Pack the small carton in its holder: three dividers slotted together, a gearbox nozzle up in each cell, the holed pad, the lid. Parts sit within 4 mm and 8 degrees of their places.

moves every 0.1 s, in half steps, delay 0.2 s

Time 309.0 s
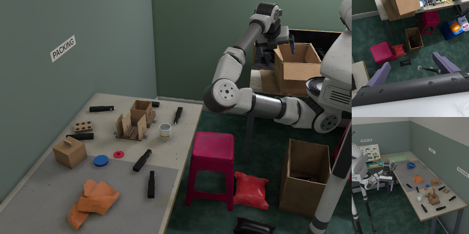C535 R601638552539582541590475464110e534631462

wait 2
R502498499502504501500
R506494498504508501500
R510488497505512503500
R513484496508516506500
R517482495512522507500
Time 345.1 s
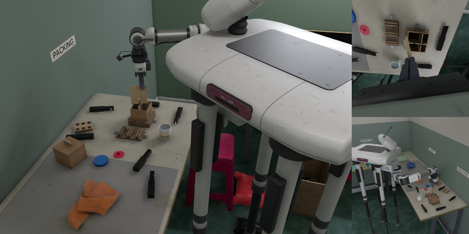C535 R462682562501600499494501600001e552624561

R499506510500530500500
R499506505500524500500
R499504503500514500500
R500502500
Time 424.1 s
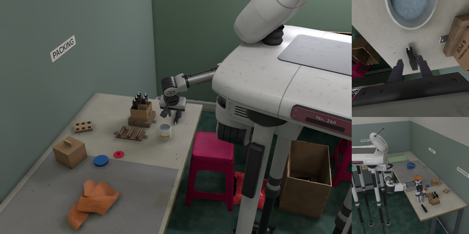C535 R497720560508591540402499520038e581646540

R501534507
R502524506
R501516504
R501510502
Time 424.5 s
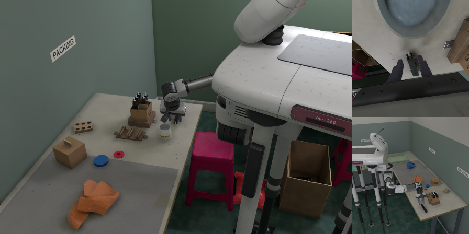C535 R497727561508591540402499520038e581650540

hold
hold
R500498500500500500462
hold
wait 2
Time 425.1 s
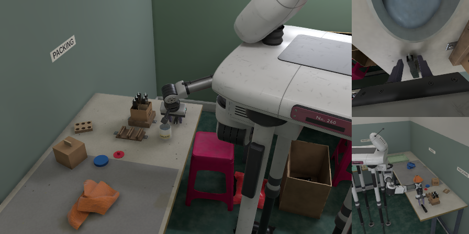C535 R497729561508591540402499520038e581651541

hold
hold
hold
hold
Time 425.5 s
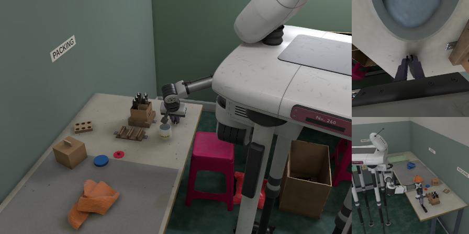C535 R497729561508591540402499520016e581651541

R498480501497494500500e507482496
R497460500494490499500e511470494
R497442497490480500500e521466488
R495432494486472502500e526466484
R493430495483468501500e527466483
R491430495483466501500e521470485
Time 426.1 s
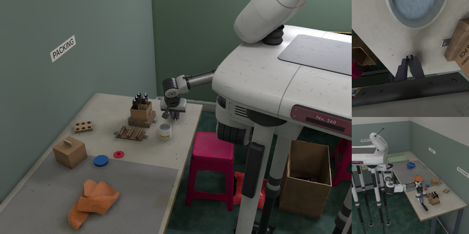C535 R497722561505593537401500513016e583646539

R491434495483464498500
R489436493482464497500
R488442492482464497500
R486444493482464497500
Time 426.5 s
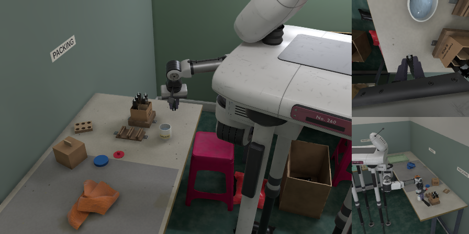C535 R495707560496597526401499488016e587640536

R486446493482464494500e481484505
R486448493484464493500e472480507
R484450493485464492500
R484454493485464492500
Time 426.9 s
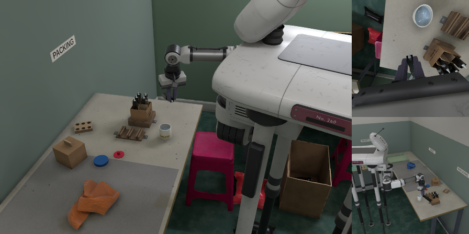C535 R493695559494599511407499463016e586638536

R484456493484464490500
R484458493485464489500
R484460493487464487500
R484464493487464487500e452480508
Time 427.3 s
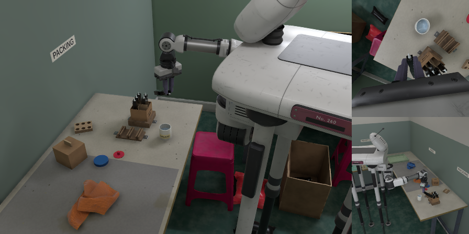C535 R490685558499600499420499440016e578635539

R484466493489464486500
R483468496491464486500
R481470495491464486500e448462499
R482472494490464485500e446456495
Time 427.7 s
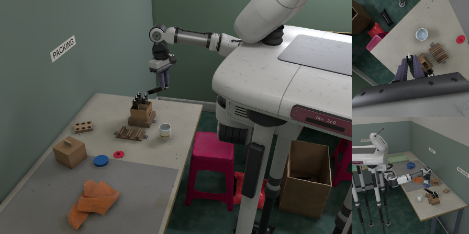C535 R486677556509599491439498421016e568631541

R483472496492464484500e445468496
R482476497494464484500
R480478498496466483500
R482480497496466483500e445478493
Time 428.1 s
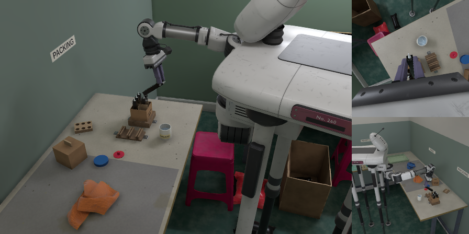C535 R483671555522597489462498408016e557625541

R482482497496464483500e449460482
R482484500499464483500e450452477
R480484501502464483500e450454474
R482486500502464483500e453458474
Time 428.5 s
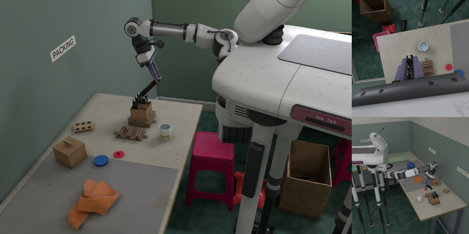C535 R479667555537593493486498401016e545620539

R482488500502464483500e456464475
R481490503503464482500e457470476
R481492503504464483500e461476478
R481494503504464483500e466482481
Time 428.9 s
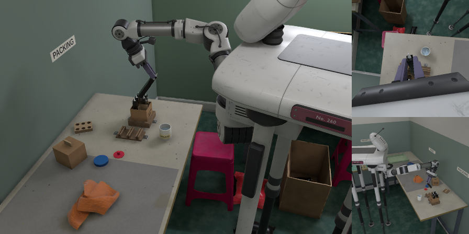C535 R475664555549587505513499401016e535611534

R481498503507464484500
R480500504508464485500
R481502505508464485500
R482500507508464485500
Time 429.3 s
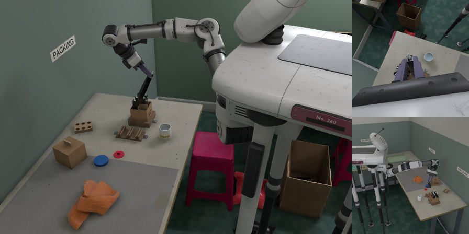C535 R471663556555580522538499408016e528607530

R483498504510464484500
R481496503511464485500
R483500504513466487500
R484502506514466489500
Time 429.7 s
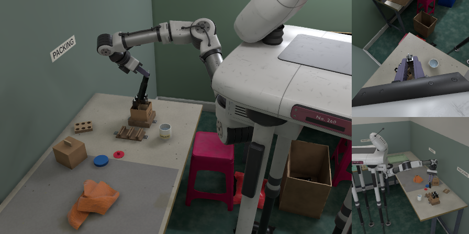C535 R467663557555572542561499421016e525607529

R485504504515464487500e504510507
R485506504514464489500e508510509
R487508506515464490500
R488506507516464492500
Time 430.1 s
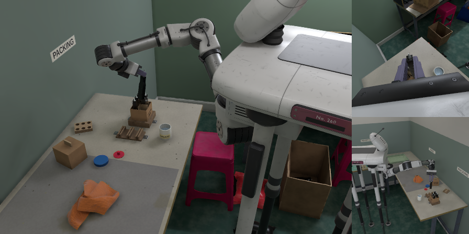C535 R464663558548562562579500439016e524608529

R489508506516466492500
R488510505515466493500e519512513
R491508505515470496500e522528523
R495506504512476495500e522528523
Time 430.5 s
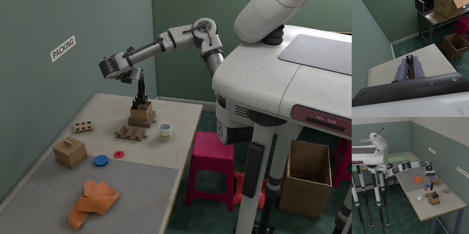C535 R461665559533551579592500462016e526607529

R497504503507486496500
hold
hold
hold
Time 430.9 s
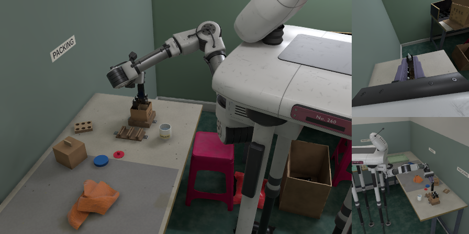C535 R459666560520544588598499479016e530611533

R503514500
R503530500500500503500
R501548502
R500558500
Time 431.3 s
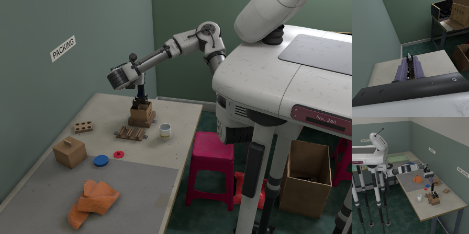C535 R460668559520544588598499479016e530612533

R500550503
R501538504
R499526506
R499522506
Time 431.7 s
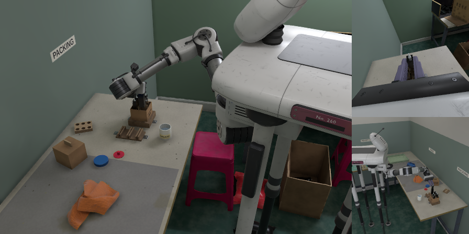C535 R460679560519544588598500479016e528618536

R500518503
R500514500
R500508500
hold
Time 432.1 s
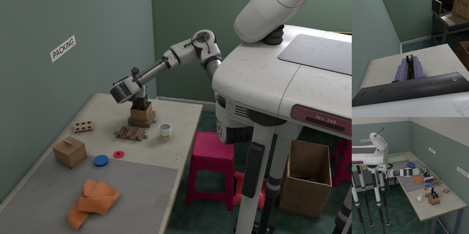C535 R460683560519544588598500479016e527621537

hold
hold
R499518498
R500538497
R500556497e481528505
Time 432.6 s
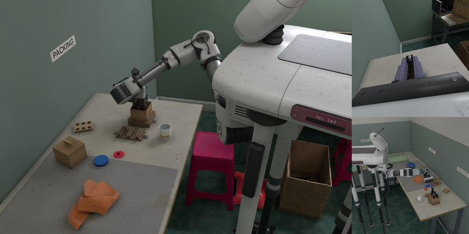C535 R460684561519544588598500479016e527621537

R499562498
R499558498
R500550500
R501534502
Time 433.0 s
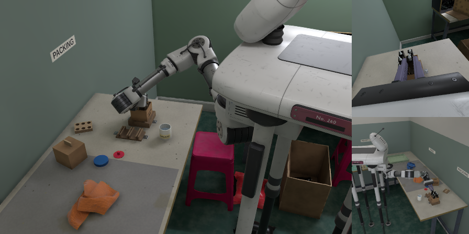C535 R460696560519544588598500479016e524627539

R500520500
R500508500
hold
R500504500
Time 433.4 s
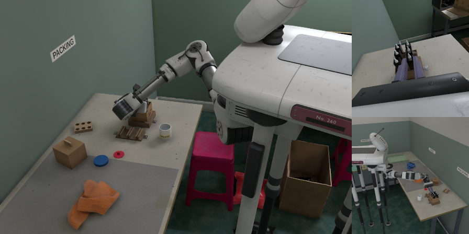C535 R460702560519544588598500479016e522632540

hold
R500504500500500500510
R500504500500500500506
hold
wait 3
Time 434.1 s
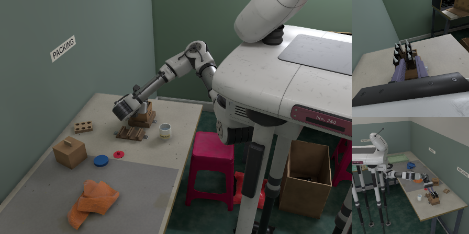C535 R460702560519544588598500479026e522632540

hold
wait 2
R498484491497502500500
R496468483496504501500
R498462478494512502500
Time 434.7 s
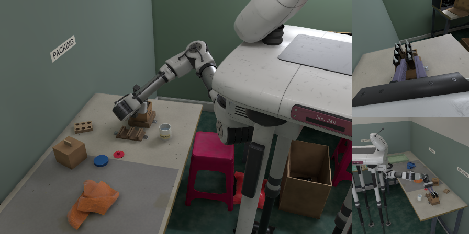C535 R460701559520544587598500478022e522632540

R502464483488518505500e496482493
R501470489484526506500e491470486
R502472493481530508500e491472486
R501476494481532508500e495488494
